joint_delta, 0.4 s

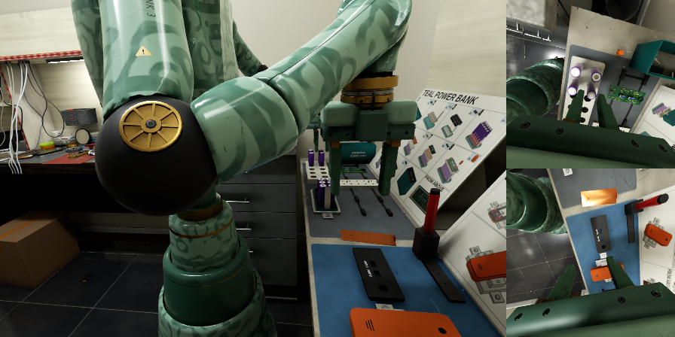R joints 10 43 -16 131 165 152 -106, 315 -289 176, 0 0 -100, 99 -13 0, 57. L joints 38 47 -59 105 85 -103 -16, 389 253 82, 1 0 -100, 99 -12 1, 25. Torso joints 430. Base. Camera 173 -648 338, -3 94 -33, 100 1 -6

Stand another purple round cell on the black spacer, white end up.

L492494500485485515485500 B500500500
